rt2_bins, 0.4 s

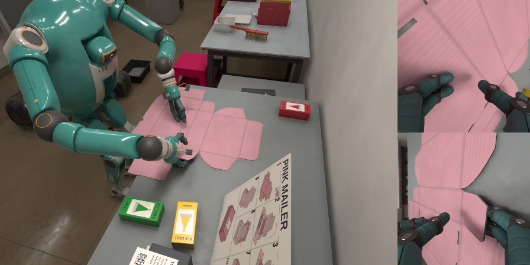R 584 -276 39, 16 65 -74, 13 -76 -64, 45, tips 0 -31 146, 12 31 147, -12 30 147. L 509 -95 28, 40 -38 -84, 58 -60 55, 39, tips 0 32 146, 12 -24 145, -12 -24 145. Base. Camera 823 -827 726, -22 68 -70, 96 28 -3

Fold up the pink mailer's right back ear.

0 128 128 128 128 128 128 166 128 128 128 128 128 128 128 128 128 128 128 128 128 128 128 128 128 128 128 128 124 128 128 124 128 128 128 128
